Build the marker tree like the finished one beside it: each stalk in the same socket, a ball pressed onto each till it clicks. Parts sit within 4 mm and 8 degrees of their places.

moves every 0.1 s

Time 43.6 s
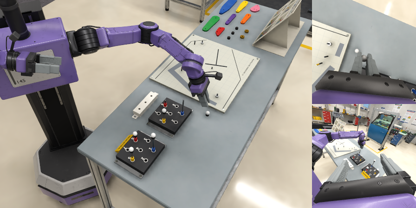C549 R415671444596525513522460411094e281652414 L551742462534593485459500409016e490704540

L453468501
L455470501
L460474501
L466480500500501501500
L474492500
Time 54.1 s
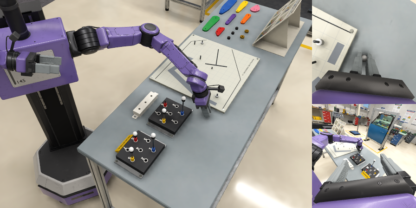C549 R415671444596525513522460411094e281652414 L559767468532594490470500405016e490706539

L500495500
L499488500
L497476500
L494465501
L486456502
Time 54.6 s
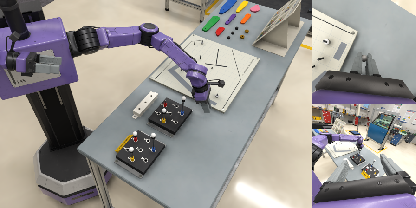C549 R415671444596525513522460411094e281652414 L557757468532594489469500405016e489706540

L477451504500501500500
L470448505
L466448506501501500500
L464449506501502501500
L461453506501502501500
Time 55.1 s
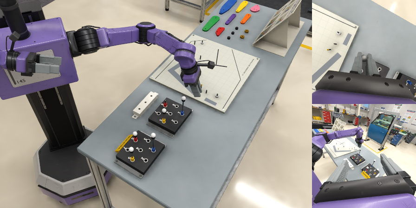C549 R415671444596525513522460411094e281652414 L543733470532594489467500406016e486708546

L455466507501502501500
L449484508501502501500
L447507509500502501500
L449525508500502501500
L453535507500502501500
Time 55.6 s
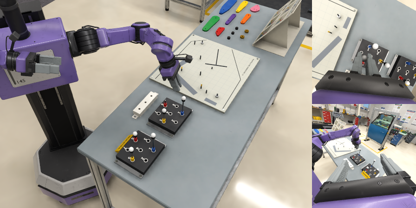C549 R415671444596525513522460411094e281652414 L520732474532594488464500407016e480712553

L460537506500502501500
L470535504500502501500
L481531502
L491523501
L497515501
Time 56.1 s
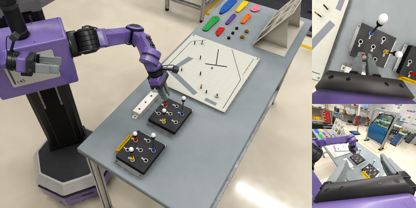C549 R415671444596525513522460411094e281652414 L509746476531594487462500407016e471720560

L499507500
hold
L500500500
L500500500
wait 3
L500502500
L501505500
